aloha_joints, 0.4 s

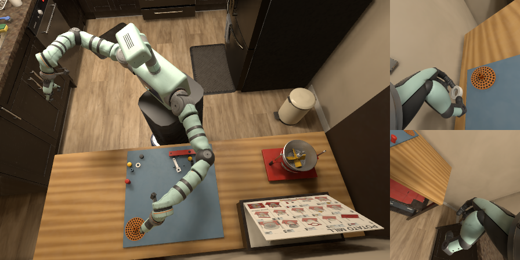R joints 87 87 -49 108 118 -92 45, 508 -293 287, 3 -14 -99, 91 42 -3, 28, tips 13 12 90, 13 67 92, 5 36 62. L joints 52 83 -27 71 108 -77 18, 571 536 169, 0 0 -100, -100 3 0, 13, tips 14 -21 91, 14 -56 92, 5 -38 54. Torso joints 228. Base. Camera 427 695 1207, -30 -31 -90, -71 71 -1
[0.899, 1.451, -0.467, 1.232, 1.886, -1.348, 0.322, 0.16, 0.014, -0.021, 0.091, 0.014, -0.056, 0.092, 0.005, -0.038, 0.054, 1.512, 1.527, -0.862, 1.884, 2.067, -1.606, 0.780, 0.34, 0.013, 0.012, 0.090, 0.013, 0.067, 0.092, 0.005, 0.036, 0.062, 0.228, 0.000, 0.000, 0.000]

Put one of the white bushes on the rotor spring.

[1.058, 1.521, -0.467, 1.235, 1.992, -1.564, 0.429, 0.00, 0.014, -0.023, 0.090, 0.016, -0.051, 0.090, 0.005, -0.037, 0.055, 1.513, 1.526, -0.863, 1.883, 2.066, -1.606, 0.781, 0.35, 0.012, 0.011, 0.090, 0.013, 0.067, 0.092, 0.005, 0.037, 0.062, 0.228, 0.000, 0.000, 0.000]
